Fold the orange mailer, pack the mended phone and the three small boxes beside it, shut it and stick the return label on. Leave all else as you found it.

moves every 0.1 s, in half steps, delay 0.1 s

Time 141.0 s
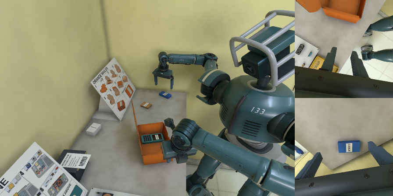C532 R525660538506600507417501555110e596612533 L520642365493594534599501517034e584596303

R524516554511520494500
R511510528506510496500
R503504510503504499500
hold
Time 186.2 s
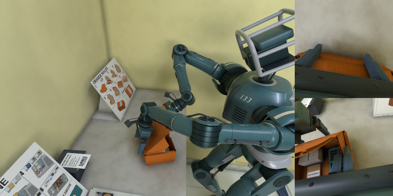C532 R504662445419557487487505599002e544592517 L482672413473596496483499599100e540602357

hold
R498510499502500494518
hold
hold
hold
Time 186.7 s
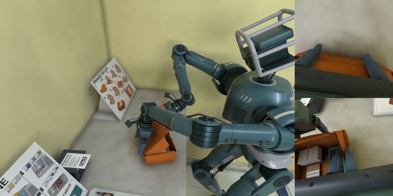C532 R505663445420558487487504599013e543592516 L483673413474596496483499599100e540602357

hold
L500502500
R509492504
R529480507
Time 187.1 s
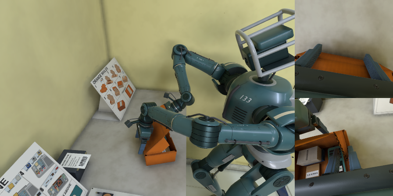C532 R504663445420559487487504599020e544592516 L483673413474597496483500599100e540602357

R546470508
R557464503501500498500e514472503
R558460484503498493500e508458484
R556456456507494483500e504446457
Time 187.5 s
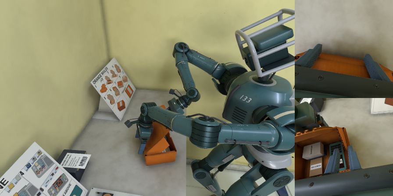C532 R513658446421560487487504599020e546588518 L483673413474597496483500599100e540602358

R555452438508494480500e501440442 L500500500500500500500
R554444435507496481500e508440441
R547434441506496485500e515444450
R540426447503498488500e521450463 L500500500
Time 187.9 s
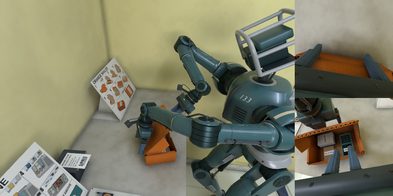C532 R525647436429569488484501599020e547576508 L483673413475597496483500599100e540602358

R520430461e521462480
R492446477e515480500
R478466491
R486484497
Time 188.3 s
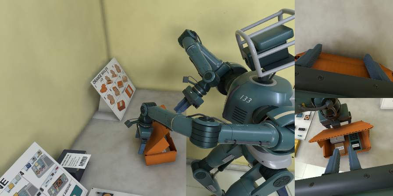C532 R528632427433573489483500599020e552568504 L483673413475597496483500599100e540602358

hold
R500500500
hold
R499502502500500500480
hold
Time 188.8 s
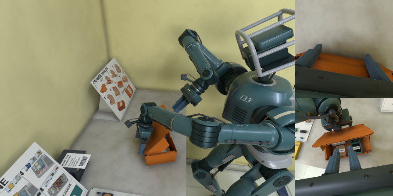C532 R527631427433573488483500599020e552568504 L483673413475597496483500599100e540602358

R500500500
hold
hold
hold
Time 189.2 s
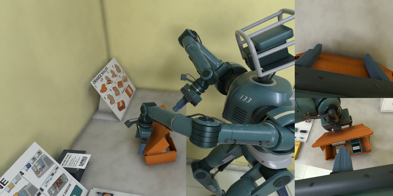C532 R527631427433573488483500599000e552568504 L483673413475597496483500599100e540602358

R494500500
R484498498499498502500
R475498497500498504500
R473500498500498504500
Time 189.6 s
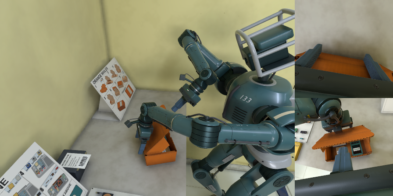C532 R525631426432572488482500598000e551569504 L483673413475597496483500599100e540602358

R477504498
R484508498499500502500
R490514498499500504500
R498518499499500504500
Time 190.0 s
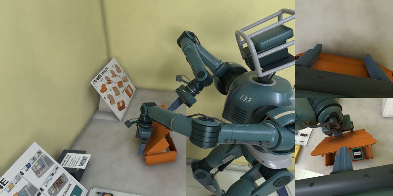C532 R521632426431571487482500598000e550570504 L483673413475597496483500599100e540602358

R506522500499500504500
R513526501500500506500
R516528502499500508500e494500483
R514532501497500507500
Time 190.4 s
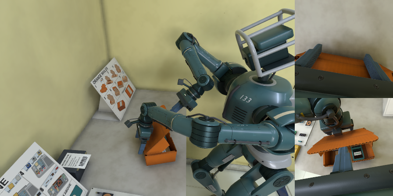C532 R522637426428568487482500598000e548572502 L483673413475597496483500599100e540602358

R512536503498500506500
R510544502500500506500
R506548502500500506500
R500552500500500506500
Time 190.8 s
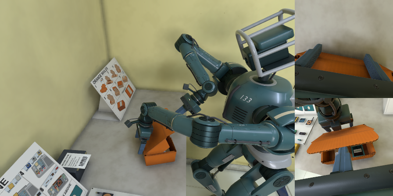C532 R527644427423562485481500598000e545574497 L482673413473596496483500599100e540602358

R494554500500502506500e475524466
R487554499500502506500e476528467
R486550499e478532474
R486542499499500504500e481530482
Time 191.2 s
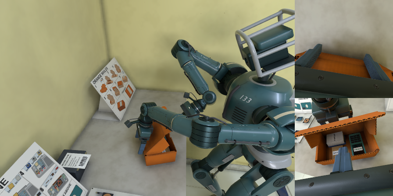C532 R525654427421559485482500598000e541579491 L483673413474597496483500599100e540602358

R484538498 L498506499499500504500
R484534498 L493514497498500510500
R484532498 L491520496497498514500
R484528496 L491520494497498514500
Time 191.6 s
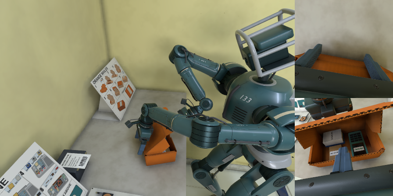C532 R522661426420558485482500598000e538585488 L482674413471595495483500599100e540602357

R488522497 L493518495497500512500
hold
hold
hold
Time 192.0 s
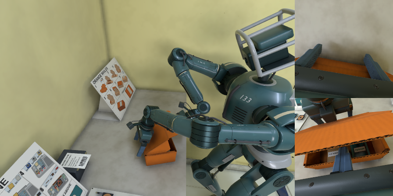C532 R520665426420558485482500598000e536588487 L481676413465594494482500598100e540603357

L492510499498500510500e500496504
L484516496496502520500e500494506
L482518497496502526500e500496506
R500502500 L482514497497500525500e499498508
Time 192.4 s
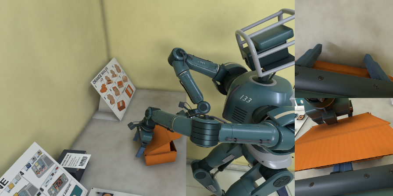C532 R520665426420558485482500598000e536588487 L479678412457590493483500599100e540602358

R502502501 L488514497496500516500
R503500499
R504500500 L496516499499500504500
R504500500500502500500
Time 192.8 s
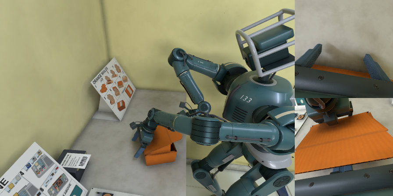C532 R521665426420558485482500598000e536589487 L478678412451587492483500599100e540601359

R504500500
R504500500e502494490
L495512496
R500500500
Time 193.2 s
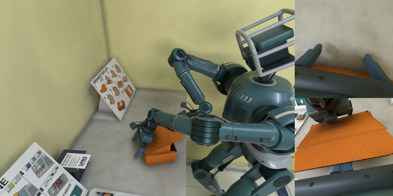C532 R522665426419557485482500598000e536588485 L478678412451587492483499599100e540601358

hold
hold
R518494498502500494500 L503508499500500496500
R538484498503500488500 L509502499501500486500
R552476495502500484500 L514496501503500482500
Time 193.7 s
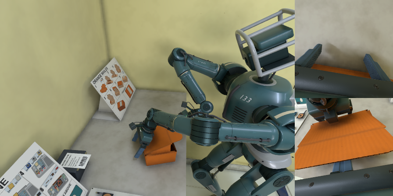C532 R525664426421560486482500598000e536588485 L478678412455589492483500599100e540601358

R553470495502500484500 L514490501503500482500
R542456497503500486500e518462509 L510492502503500488500
R529440498503500488500e525452523
R515428500501500492500e528454537
